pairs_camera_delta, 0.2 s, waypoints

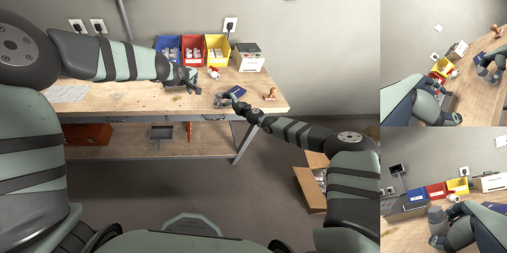R 137 -134 712, -87 -1 48, 25 -87 43, 32, tips 11 16 104, 17 60 105, 3 60 105, -11 58 102. L 12 -171 592, 12 35 93, -37 89 -28, 33, tips 13 -8 105, 12 -70 106, 6 -36 62, -8 -34 55. Camera 1426, 0 -61 -79

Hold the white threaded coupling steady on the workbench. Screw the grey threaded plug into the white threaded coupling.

R: position x=+24 y=+4 z=+3 rotation rx=-0.1 ry=+1.7 rz=+2.3 grip=-15 thumb thumb_x=+2 thumb_y=+25 thumb_z=-7 index index_x=+0 index_y=-13 index_z=-4 middle middle_x=+0 middle_y=-8 middle_z=-2 ring ring_x=+0 ring_y=-3 ring_z=-1 | L: position x=+0 y=+0 z=+0 rotation rx=-0.1 ry=+0.0 rz=+0.1 grip=+1 thumb thumb_x=+1 thumb_y=+0 thumb_z=+0 index index_x=+0 index_y=+0 index_z=+0 middle middle_x=+0 middle_y=-1 middle_z=-1 ring ring_x=+0 ring_y=+0 ring_z=-1
